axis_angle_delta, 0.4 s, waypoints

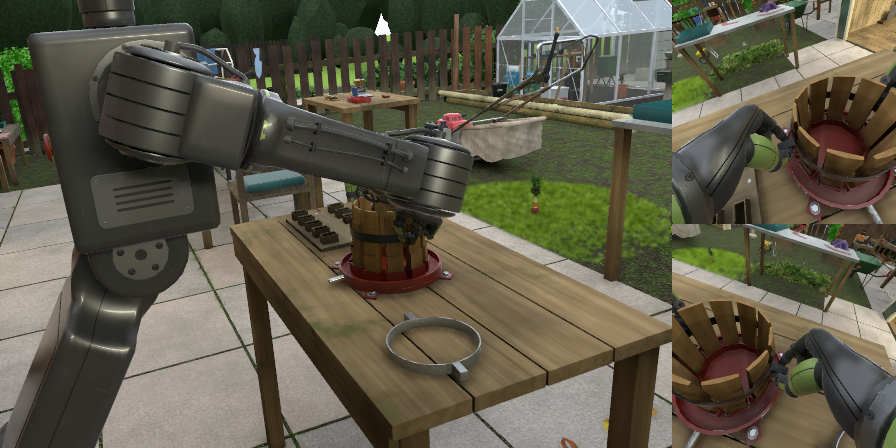R 516 148 873, 1 41 -91, 100 -1 1, 2, tips 18 35 124, 18 58 125, 7 45 63, -10 43 56, -22 42 51. L 516 343 873, 0 -41 -91, -100 2 -1, 1, tips 15 -37 124, 16 -60 125, 7 -45 63, -10 -42 56, -22 -42 50. Base. Camera -17 -812 1286, 35 88 -32, 92 -39 -8

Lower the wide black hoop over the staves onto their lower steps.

right position: -0.1 0.0 -1.0; rotation: 0.87 0.26 0.42 0.1; gripper: 0.0; thumb: 0.3 1.9 -0.7; index: 0.2 -1.9 -0.8; middle: 0.0 0.0 0.0; ring: 0.0 0.0 0.0; little: 0.1 -0.1 0.0
left position: 0.0 -0.1 -1.0; rotation: -0.89 -0.08 -0.45 0.1; gripper: 0.0; thumb: 0.2 -1.8 -0.7; index: 0.4 2.0 -0.8; middle: 0.0 0.0 0.0; ring: 0.0 0.1 0.1; little: 0.0 0.0 0.0
base: 0.0 0.1 0.0
